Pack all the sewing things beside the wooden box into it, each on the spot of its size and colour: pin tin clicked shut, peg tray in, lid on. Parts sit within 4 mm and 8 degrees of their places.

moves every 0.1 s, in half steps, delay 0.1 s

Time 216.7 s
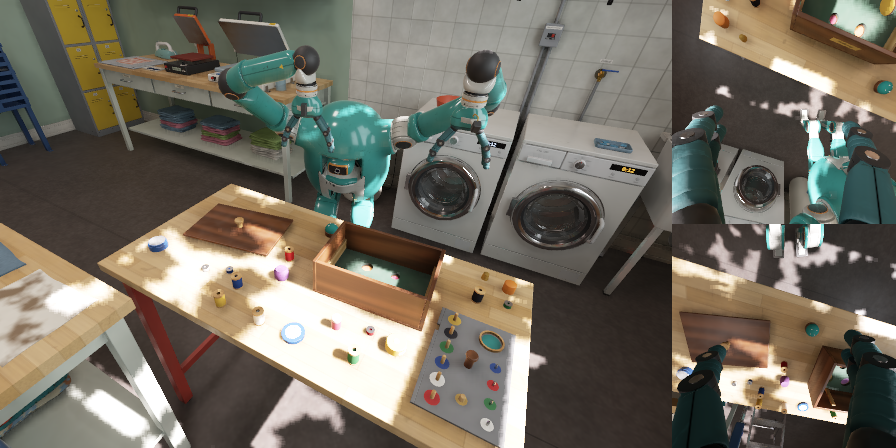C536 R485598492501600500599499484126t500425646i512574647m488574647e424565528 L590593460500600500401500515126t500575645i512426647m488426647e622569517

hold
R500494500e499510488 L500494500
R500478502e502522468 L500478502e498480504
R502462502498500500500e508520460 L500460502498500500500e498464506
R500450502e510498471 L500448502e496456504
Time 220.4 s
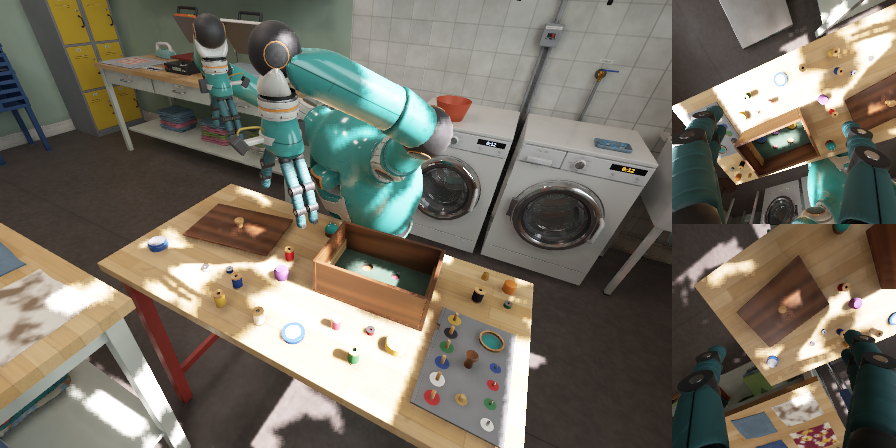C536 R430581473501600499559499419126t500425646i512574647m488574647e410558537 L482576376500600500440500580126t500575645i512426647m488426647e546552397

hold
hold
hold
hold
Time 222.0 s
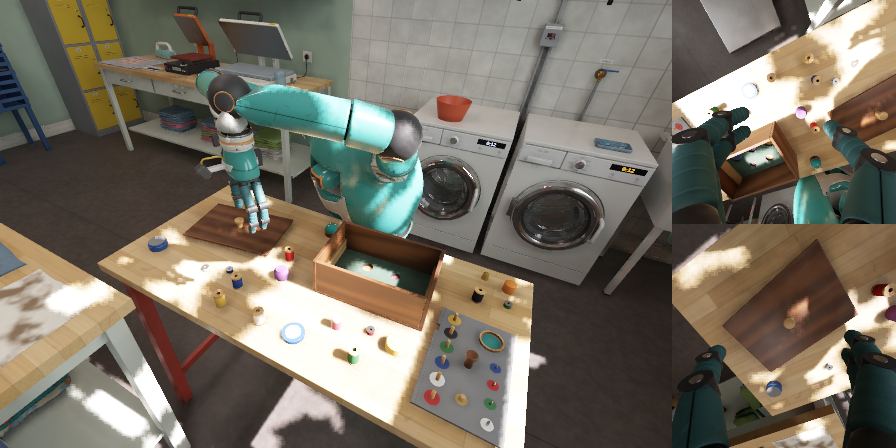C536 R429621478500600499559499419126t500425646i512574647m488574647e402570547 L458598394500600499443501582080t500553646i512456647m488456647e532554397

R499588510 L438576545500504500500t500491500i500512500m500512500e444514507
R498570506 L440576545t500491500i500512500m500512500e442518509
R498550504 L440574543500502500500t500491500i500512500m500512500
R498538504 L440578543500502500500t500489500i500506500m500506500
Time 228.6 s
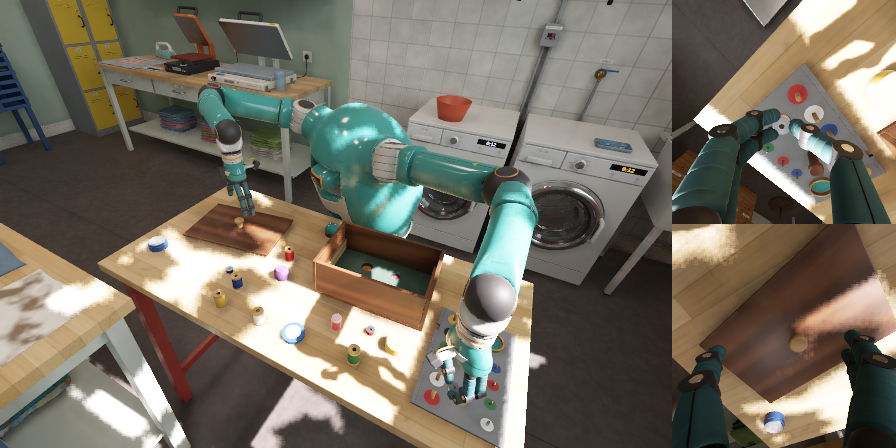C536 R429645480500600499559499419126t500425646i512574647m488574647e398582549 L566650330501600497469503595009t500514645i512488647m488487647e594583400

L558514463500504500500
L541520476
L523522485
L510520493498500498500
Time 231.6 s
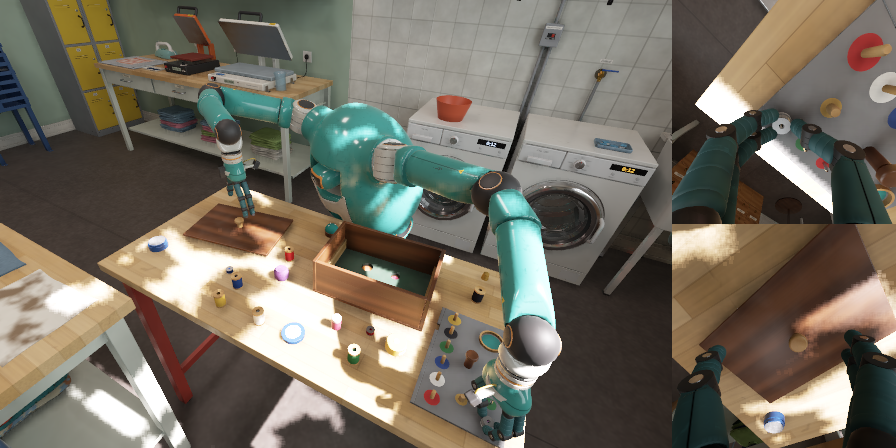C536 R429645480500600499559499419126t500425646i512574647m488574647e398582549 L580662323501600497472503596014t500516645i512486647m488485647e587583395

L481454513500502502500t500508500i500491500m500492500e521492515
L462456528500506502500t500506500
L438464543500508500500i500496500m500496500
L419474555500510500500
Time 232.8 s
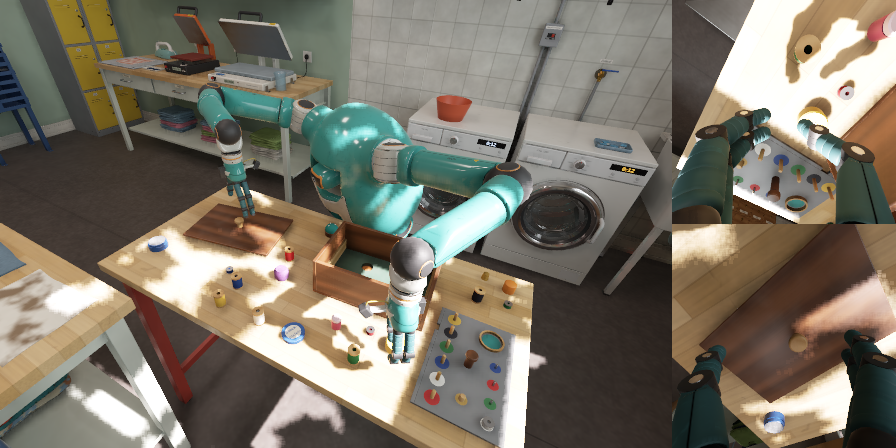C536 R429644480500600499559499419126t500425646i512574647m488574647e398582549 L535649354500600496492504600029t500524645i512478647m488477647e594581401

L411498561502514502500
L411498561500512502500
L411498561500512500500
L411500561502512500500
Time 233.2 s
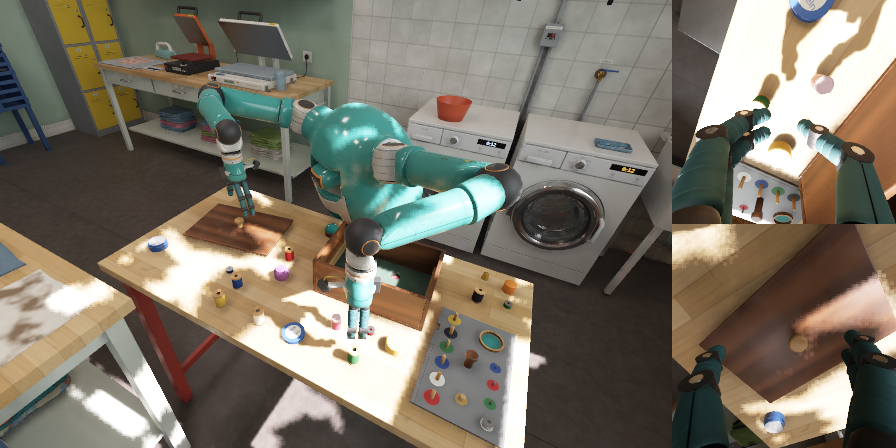C536 R429644480500600499559499419126t500425646i512574647m488574647e398582549 L516649367500600496502504600029t500524645i512478647m488477647e586579396

L413500563502512502500
L413498561500512502500
L413498561500512500500e423484478
L411500561500512500500
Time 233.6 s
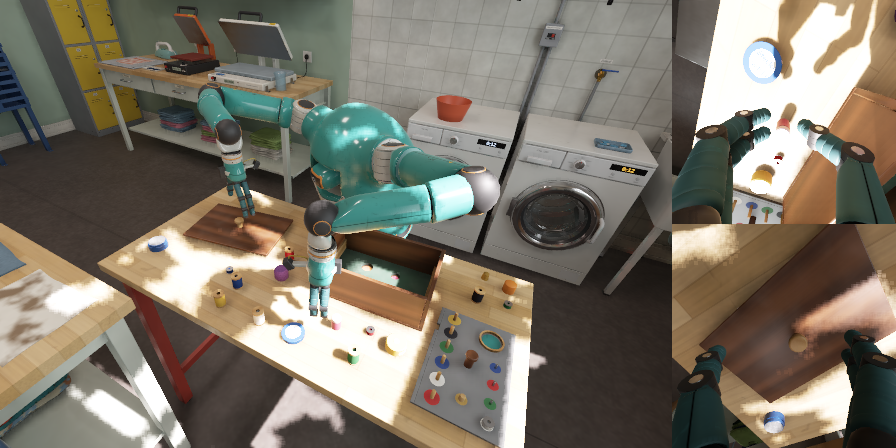C536 R429644480500600499559499419126t500425646i512574647m488574647e398582549 L496648380500600497511503599029t500524645i512478647m488477647e572578390

L409498563500512502500
L411500563502512500500
L413498561500512500500
L411500561500512502500e404490503
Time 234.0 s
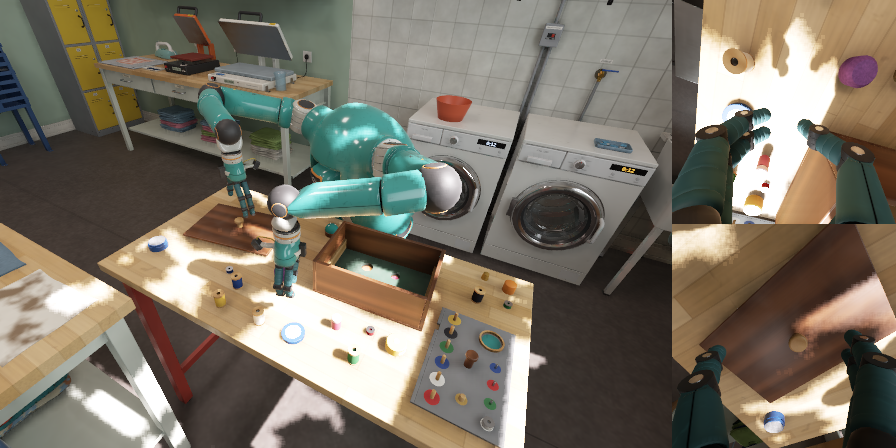C536 R429644480500600499559499419126t500425646i512574647m488574647e398582549 L477648394500600497520503598029t500524645i512478647m488477647e552575386

L411500561500512502500e404492509
L411498561500512500500e401496516
L413502561500512500500e403500521
L413506561500512502500e405504527
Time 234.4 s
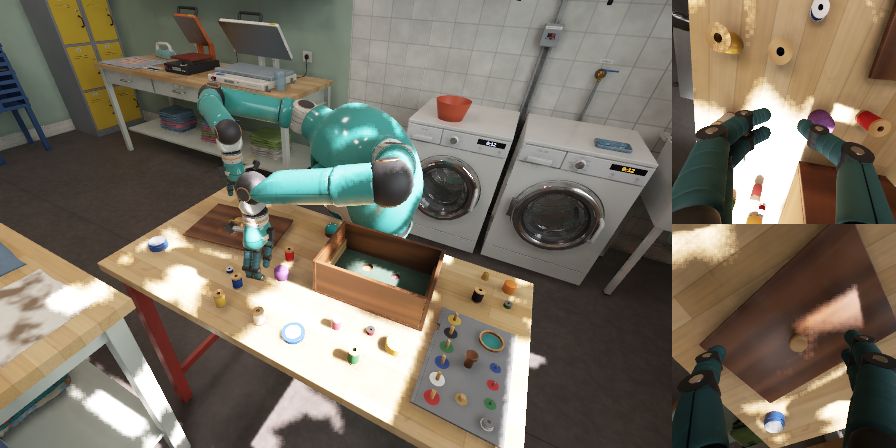C536 R429644480500600499559499419126t500425646i512574647m488574647e398582549 L457648408500600497529503596029t500524645i512478647m488477647e530574388

L413510561500512502500e408506533
L415516559500512502500e412510537
L429524550500510502500
L448532537500508500500
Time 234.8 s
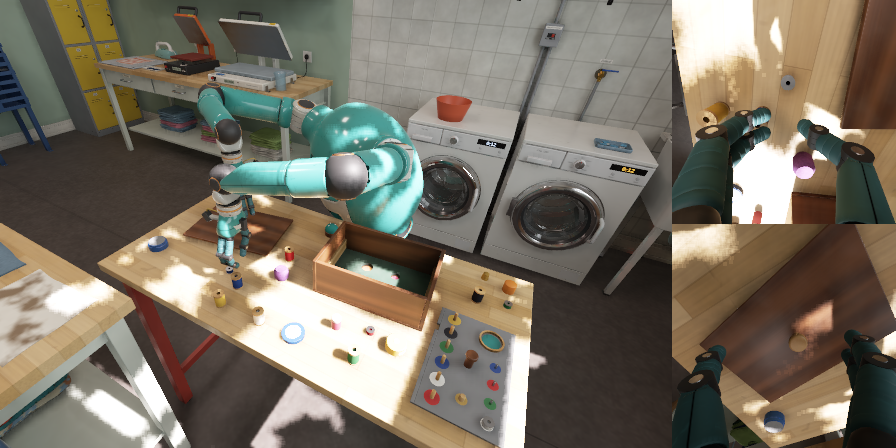C536 R429644480500600499559499419126t500425646i512574647m488574647e398582549 L438651421499600497537503593029t500524645i512478647m488477647e509575395

L469532522
L485528511500502502500
L494524504
L498518500
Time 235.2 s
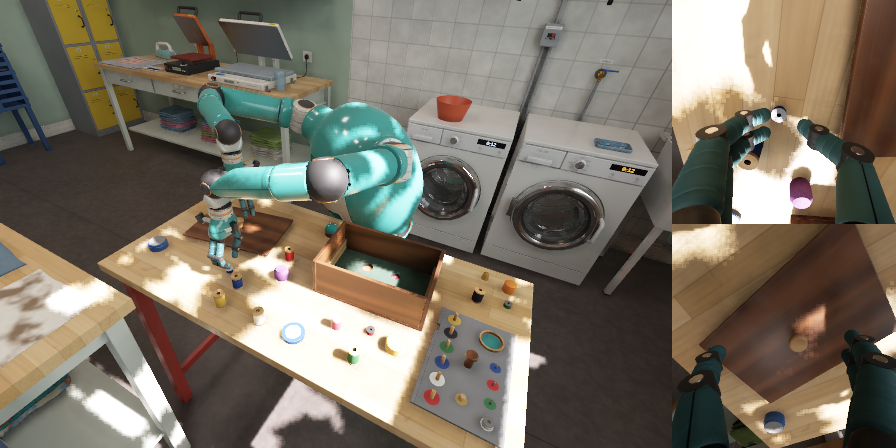C536 R429645480500600499559499419126t500425646i512574647m488574647e398582549 L432657425499600497540503592029t500524645i512478647m488477647e500579400

L500508498
hold
hold
hold
hold
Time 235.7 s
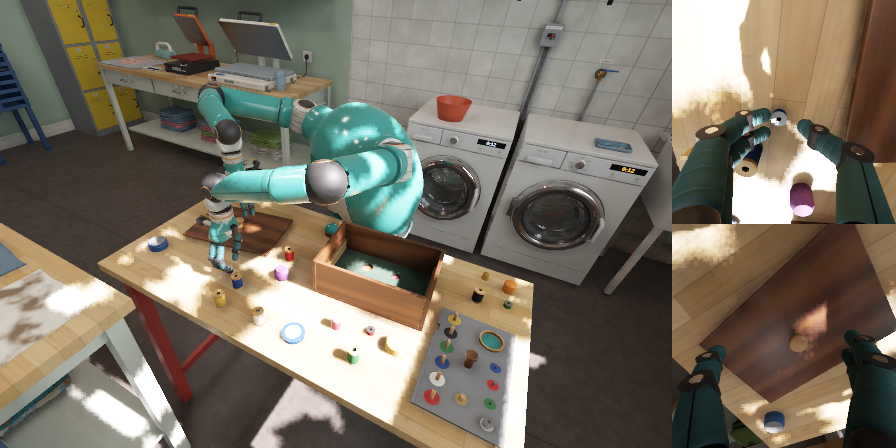C536 R429644480500600499559499419126t500425646i512574647m488574647e398582549 L432659425498600497540504592029t500524645i512478647m488477647e500581400

R493484512500502500500t500508500i500492500m500492500 L498510496t500495500i500506500m500506500
R484470529500508500500t500512500i500488500m500488500 L498520492
R467470554500516500500t500511500i500489500m500489500 L500522494t500495500i500506500m500506500
R454478577500520500500t500508499i500490499m500490499 L500518498t500495500i500506500m500506500
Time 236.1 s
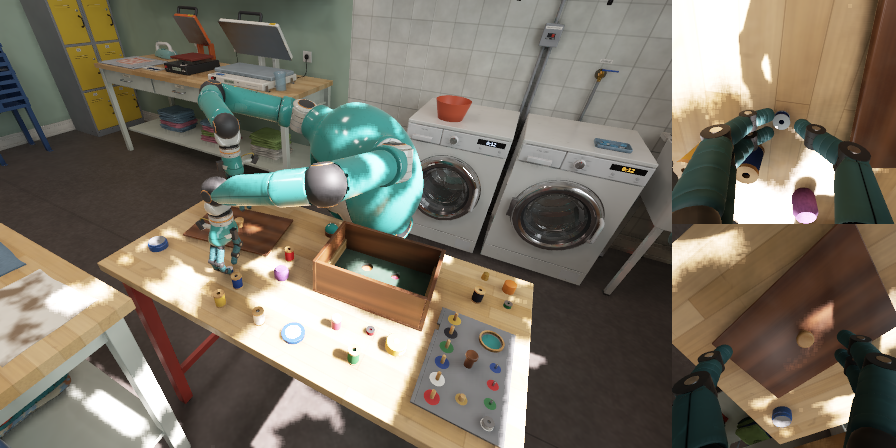C536 R426640485500600499556499417112t500435646i512564647m488564647e398580553 L432662424498600497540503592020t500519645i512482647m488482647e499582399

R447488591500524500500t500507500i500489500m500489500 Lt500495500i500506500m500506500
R445494595500526500500t500506500i500489500m500489500 L500504502t500495500i500506500m500506500
R445500593500526498500t500506500i500488500m500488500 Lt500500499i500501500m500506500
R445502591500524500500t500507500i500489500m500489500 L498498500t500496498i500504498m500504498
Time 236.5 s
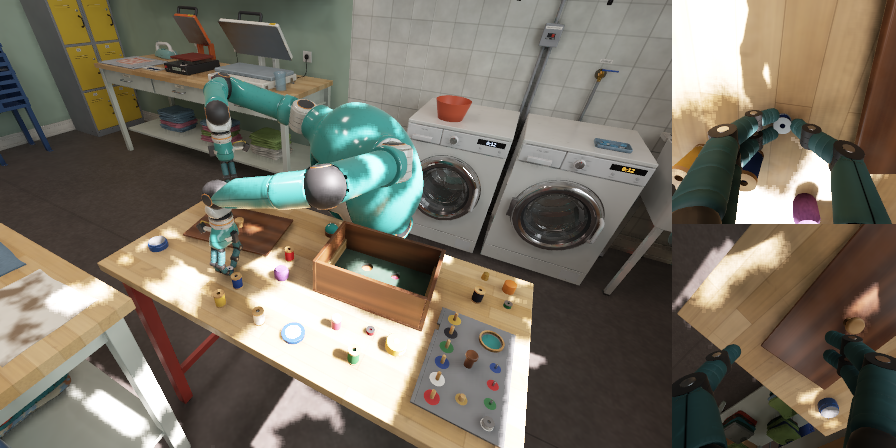C536 R415638504500600498540499408091t500443646i512551647m488551647e401579576 L432663424498600497540504592011t500516646i512487648m488487648e499583399

R443504593502524500500t500508500i500489500m500489500 L492486498t500492497i500507497m500506497
R443504593502526500500t500508500i500488500m500488500 L482466499500502500500t500488495i500509496m500507496
R445504591500526500500t500509500i500488500m500488500 L464450496500504500500i500508497
R445506591500526500500t500509500i500488500m500488500 L446440493500506500500t500489496m500508497
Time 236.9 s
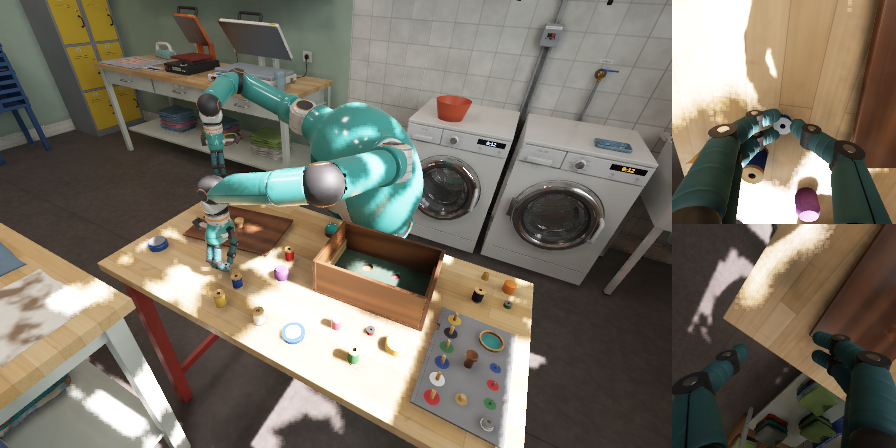C536 R402639525500600499521499402068t500452646i512537647m488537647e409579598 L429658424498600497541504591009t500515645i512488647m488488647e498582400

R445506593500526500500t500509500i500488500m500488500 L435438490500508500500
R445506593500524500500t500511500i500494500m500494500 L433444490500508500500
R445504591500524500500t500512500i500495500m500495500 L441460491500506500500
R445504591500526500500t500512500e542500538 L454478495498506500500
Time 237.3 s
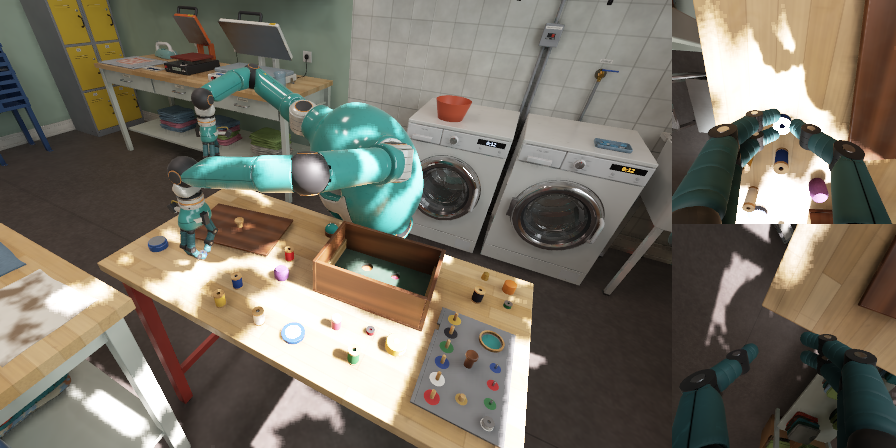C536 R390640545500600498502498400044t500464646i512526647m488526647e421577612 L415646422498600498546503589009t500514645i512488647m488488647e490580408

R443506593500526502500t500502499i500496499m500496499 L470498496e475506525
R445508591500524502500t500505498i500494498m500494498 L484514497e487504515
R445510591500524500500t500502500i500499500m500499500 L492516498
R447514589500524500500t500507499i500498500m500498500 L498516500
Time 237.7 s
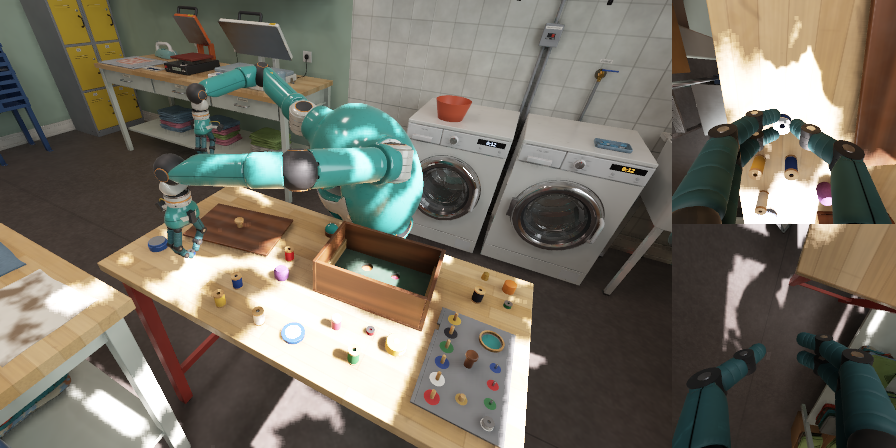C536 R379641563500600497485497401033t500471645i512522646m488522646e430577619 L410645421498600497548504588009t500514645i512488647m488488647e485581414

R454518577500522500500t500509498i500496499m500496499
R463520560500518500500t500500501i500501500m500501500
R476522541500510500500t500498501i500503501m500503501
R485522525502506502500
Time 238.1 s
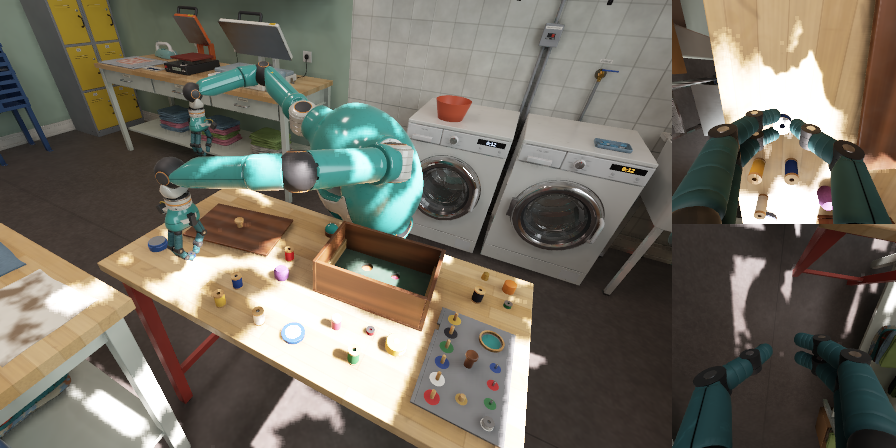C536 R368645581500600497468497405025t500477645i512520646m488520646e432576621 L409647421498600497548504588009t500514645i512488647m488488647e484582414

R493520510
R498516502
R500508498500500500500
R500502498
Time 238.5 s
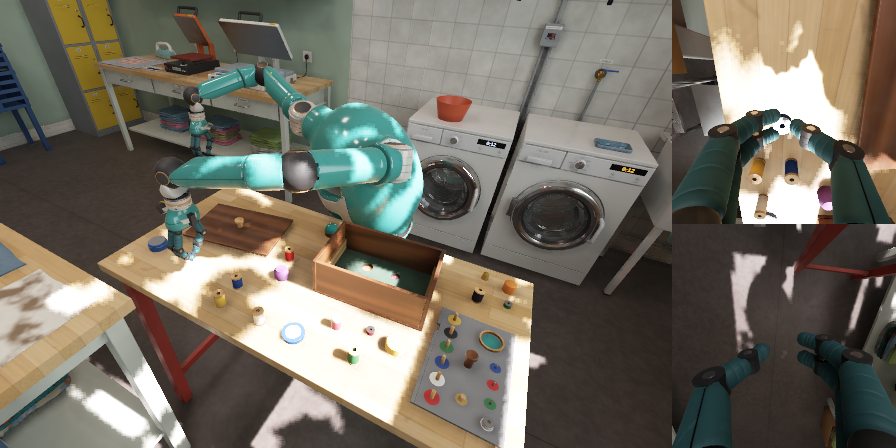C536 R367649583499600498467498406030t500476645i512523647m488523647e431576621 L409647421498600497548504588009t500514645i512488647m488488647e484582414

hold
hold
B500500502
B500502509
B500505518
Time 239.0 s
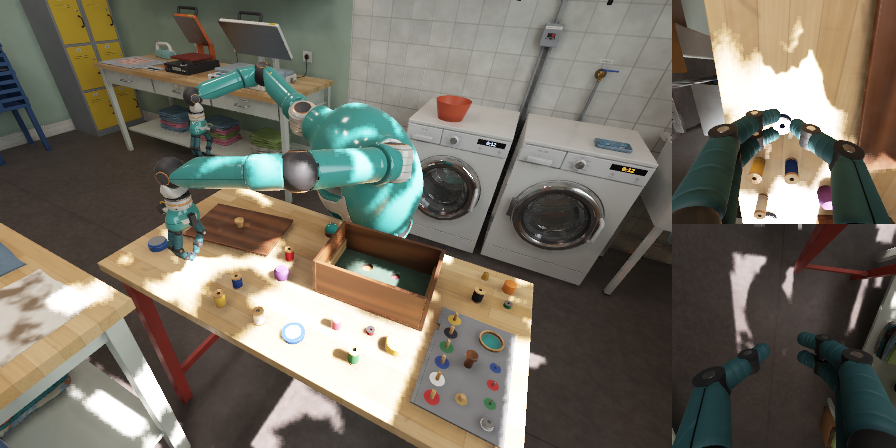C536 R367649582499600497467497406030t500476645i512523647m488523647e431576620 L410647420498600497547504588009t500514645i512488647m488488647e484582414

B500509527
B500511536
B500513544
B500516552
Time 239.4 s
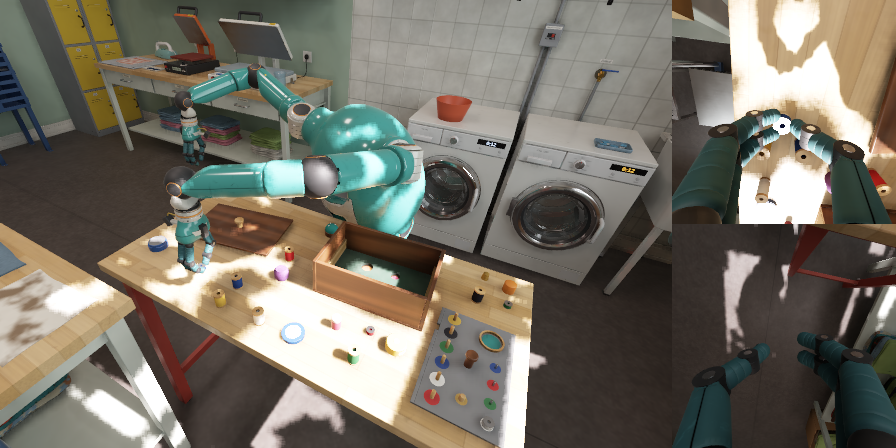C536 R364649564500600497476497403030t500476645i512523647m488523647e426576610 L422647406498600496539504592009t500514645i512488647m488488647e495582408

B500518559
B500519565
B500521570
B499522575
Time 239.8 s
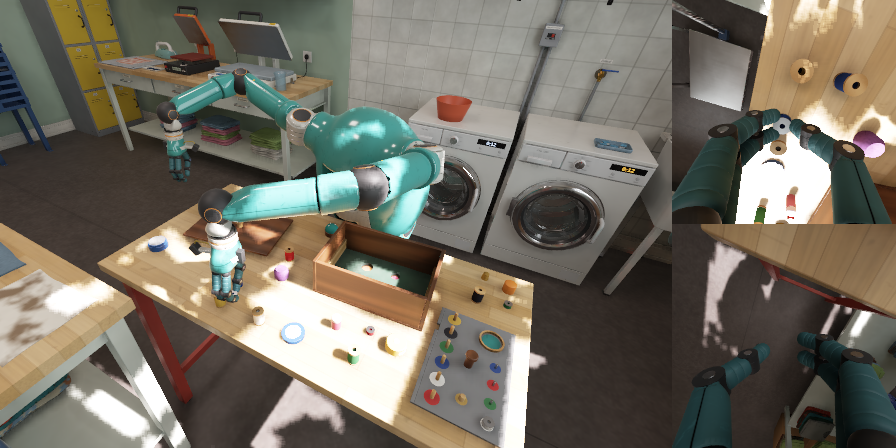C536 R364649527500600497494497400030t500476645i512523647m488523647e417576585 L451647383499600496521504598009t500514645i512488647m488488647e520582398

L502500500 B499523577
B499524580
B500524580
B500524580
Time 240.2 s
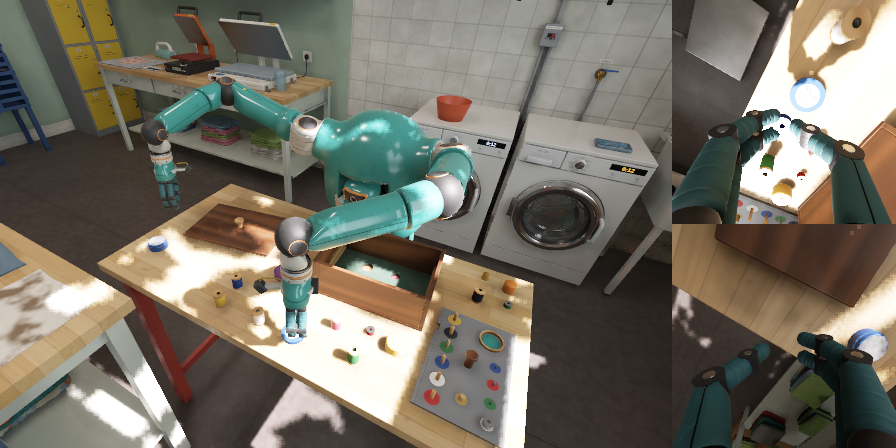C536 R375649480501600498518497402030t500476645i512523647m488523647e412576549 L493648360500600496497504600009t500514645i512488647m488488647e557582392

B499523578
B499523576
B499522572
B500520568
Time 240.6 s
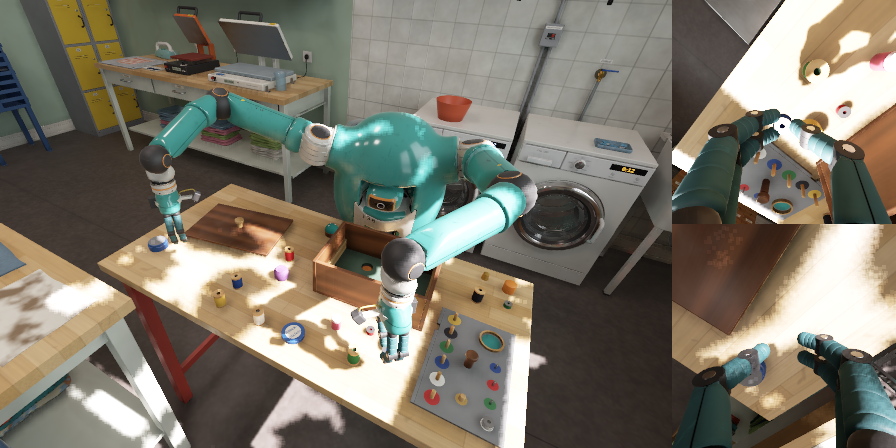C536 R396649437501600498541497409030t500476645i512523647m488523647e416576513 L539647349501600496474504596009t500514645i512488647m488488647e594582395

B500518563
B500516556
B500514548
B500513541
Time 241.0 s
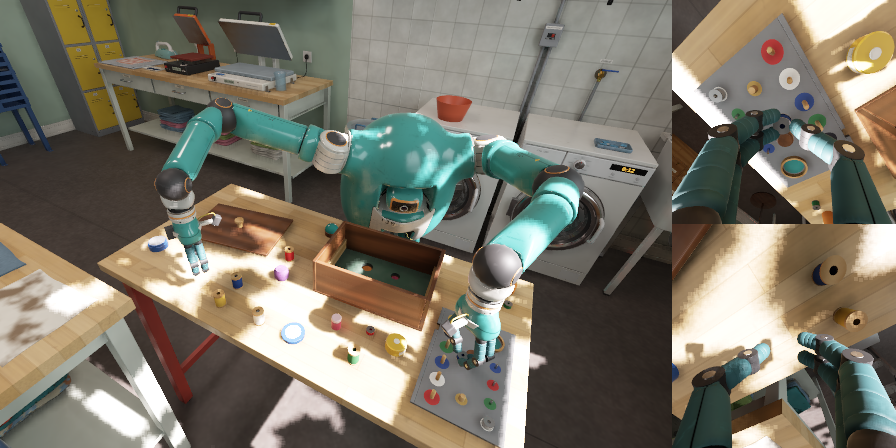C536 R419649408502600498557498418030t500476645i512523647m488523647e425576485 L576648348501600497457504590009t500514645i512488647m488488647e623582403

B500510533
B500507524
B500504514
hold
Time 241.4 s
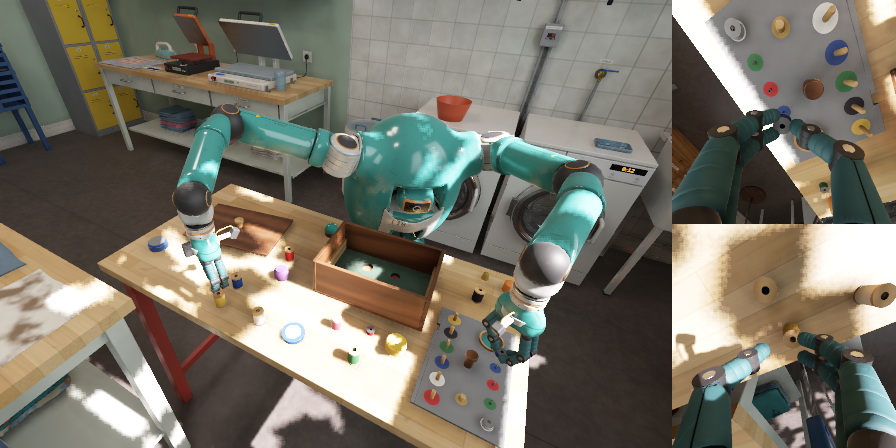C536 R433649395502600498564498424030t500476645i512523647m488523647e433576471 L594648350502600497448504586009t500514645i512488647m488488647e637582410

hold
hold
hold
hold
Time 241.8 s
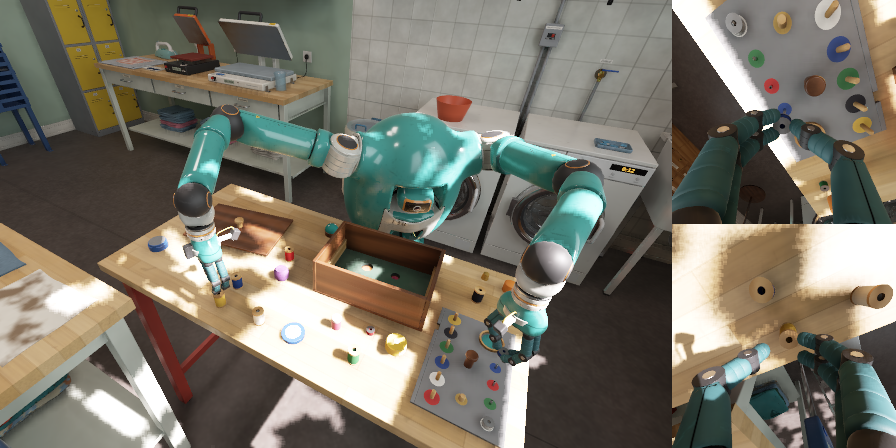C536 R433649395502600498565497424030t500476645i512523647m488523647e433576470 L594647350502600497448504586009t500514645i512488647m488488647e638582411

R502504498 L502518502
R504508496 L504534504
R504508496500498500500 L506538504
R502506496 L506532502
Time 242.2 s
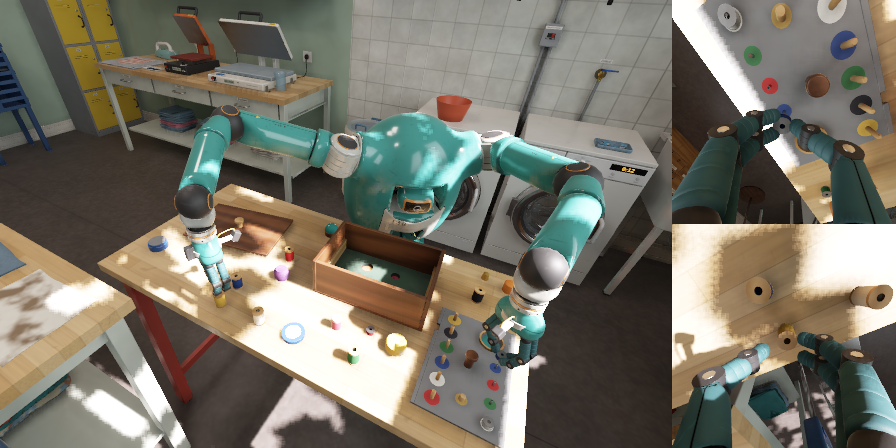C536 R433650394502600498565497424030t500476645i512523647m488523647e433576469 L595652350502600497448504586009t500514645i512488647m488488647e639584411

L504524502
L502514502
L502508502
hold
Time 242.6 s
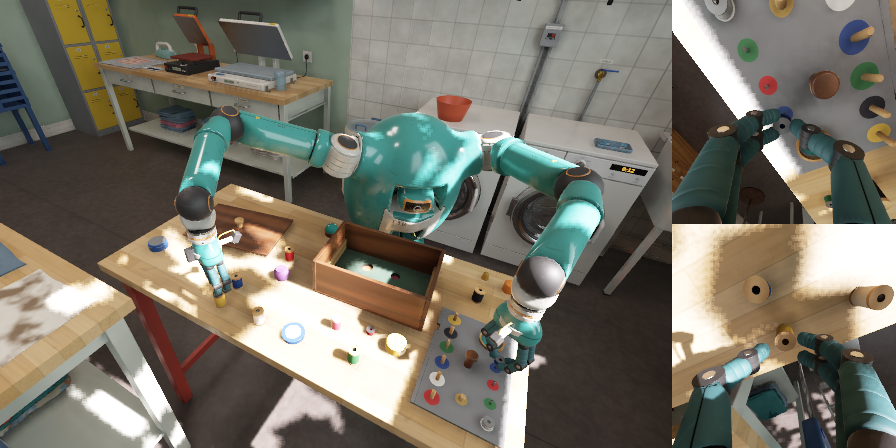C536 R433651394502600498565497424030t500476645i512523647m488523647e433576468 L596657351502600497448504586009t500514645i512488647m488488647e640586410

L500500500
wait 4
R500504500 L500504500
R500508500 L498508502
R502510500 L500510502
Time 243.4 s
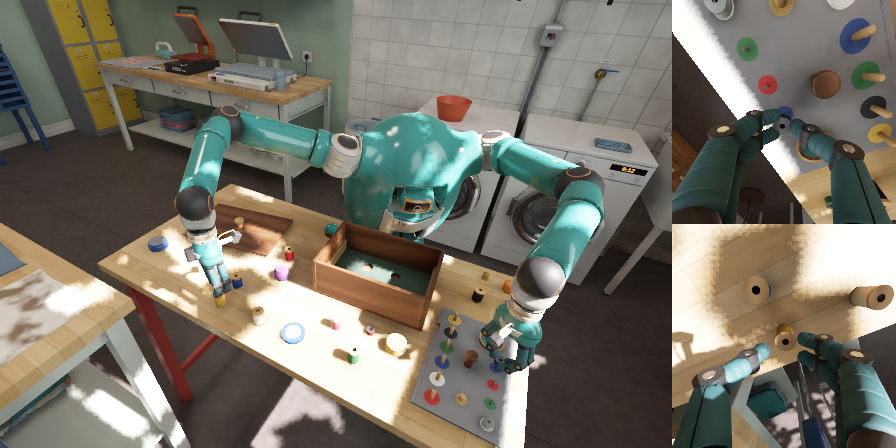C536 R433651394502600498565497424030t500476645i512523647m488523647e433576468 L596657351502600497448504585009t500514645i512488647m488488647e640587410

R502510500 L500508500
R500512500 L500510500
R500512500 L500510500
R500510498 L500510500
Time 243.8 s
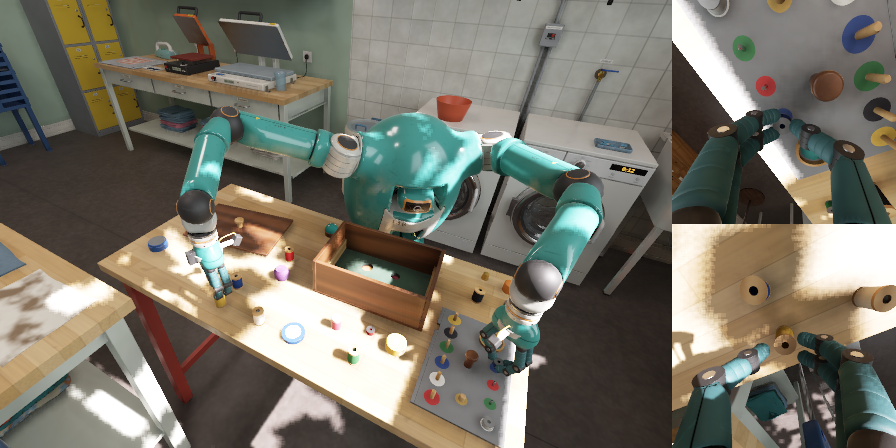C536 R434654394502600498565497424030t500476645i512523647m488523647e433577468 L596659351502600497448504585009t500514645i512488647m488488647e640588410

R500510498 L500508500
R500510500 L500508500
R500510500 L500508500
R500510500 L500506500
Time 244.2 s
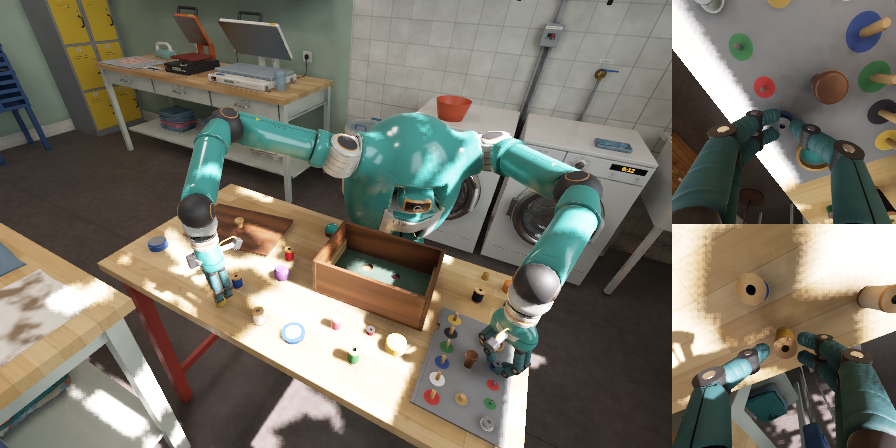C536 R434656394502600498565497424030t500476645i512523647m488523647e433577467 L596661351502600497448504585009t500514645i512488647m488488647e640589410

R500510500
R500510500
R500510500
R500510500
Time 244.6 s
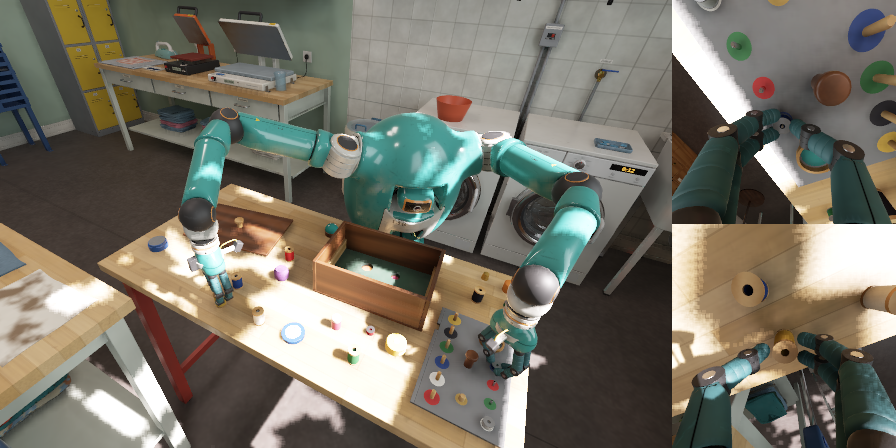C536 R434658394502600498565497424030t500476645i512523647m488523647e433577466 L596662351502600497448504585009t500514645i512488647m488488647e640589410

R500510500
hold
hold
hold
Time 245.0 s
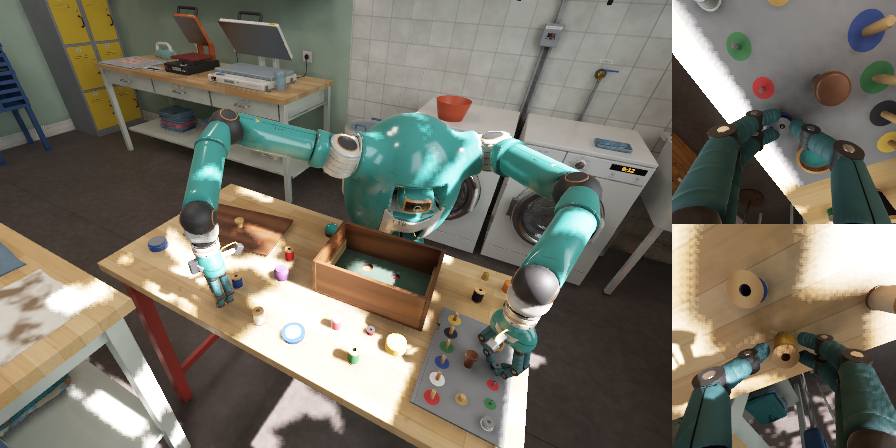C536 R434660394502600498565497424030t500476645i512523647m488523647e433577466 L596662351502600497448504585009t500514645i512488647m488488647e640589410

R500500500t500504500i500495500m500495500 L500502500t500495498i500504498m500504498
R500502500 Lt500499500i500501500m500501500
Rt500504500i500494500m500494500 Lt500502500i500499500m500498500
Rt500504500i500494500m500494500 L500496500t500503500i500497500m500497500
Rt500499500i500497500m500494500 L500482500t500504500i500496500m500496500
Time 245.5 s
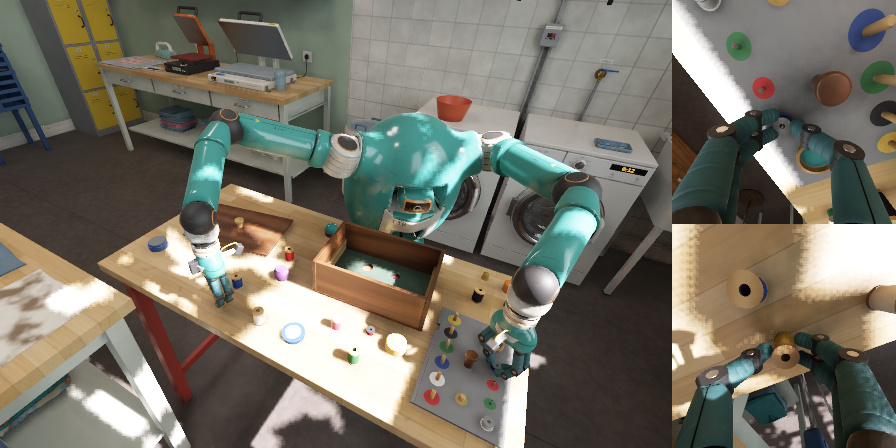C536 R434660394502600498565497424022t500479645i512518647m488518647e433577466 L596662351502600497448504585012t500515645i512487647m488487647e640589410

R500496500t500503499i500498499m500498499 L502464502t500508500i500491500m500491500
R504478500t500508498i500495498m500496498 L511454517t500509500i500489500m500490500
R512456499t500510497 L520452537i500492500
R536436498t500508497i500495498 L533460560t500503500
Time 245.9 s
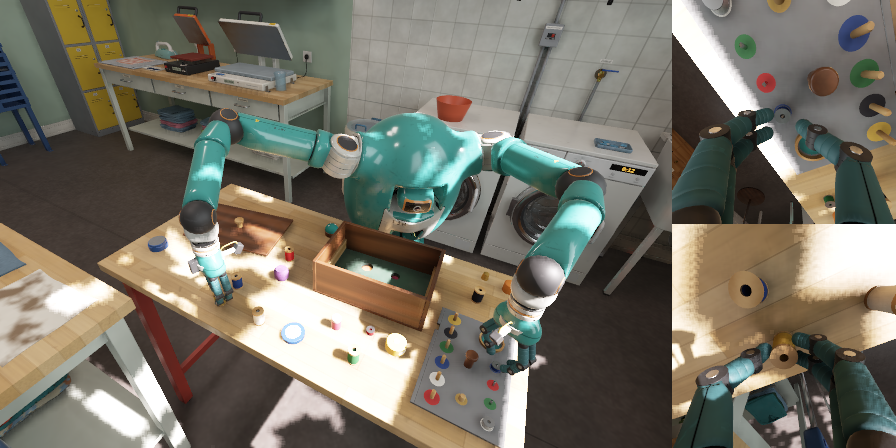C536 R434658394502600498565497424020t500479646i512517647m488516647e433577466 L597655352502600497448504586027t500523645i512479647m488479647e643585411

R560428497500502500500t500508497i500494498m500494498 L544472578
R582436493i500493498m500493498e500496504 L551482585502498502500e583464543
R594450493500502500500e501502484 L551488587
R602462490e502506472 L551492587502500500500
